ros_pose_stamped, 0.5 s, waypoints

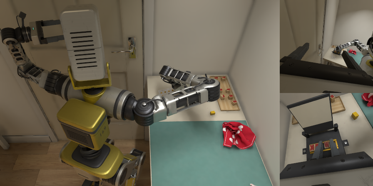R 455 -334 45, 28 -65 -71, -92 -39 0, 23. L 215 267 445, 70 -71 -7, -71 -69 -12, 110. Base. Camera -474 -446 974, 63 29 -72, 40 -92 -2
right_pose: {position: {x: 0.4548, y: -0.3343, z: 0.0449}, orientation: {x: 0.771, y: -0.508, z: 0.321, w: 0.210}}
right_gripper: {position: 0.0228}
left_pose: {position: {x: 0.2150, y: 0.2673, z: 0.4445}, orientation: {x: 0.658, y: -0.320, z: 0.644, w: 0.225}}
left_gripper: {position: 0.1100}
base: {forward: 0.0000, left: 0.0000, turn_left: 0.000}

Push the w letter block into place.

right_pose: {position: {x: 0.4526, y: -0.3348, z: 0.0612}, orientation: {x: 0.771, y: -0.508, z: 0.321, w: 0.210}}
base: {forward: -0.0001, left: 0.0000, turn_left: 0.000}
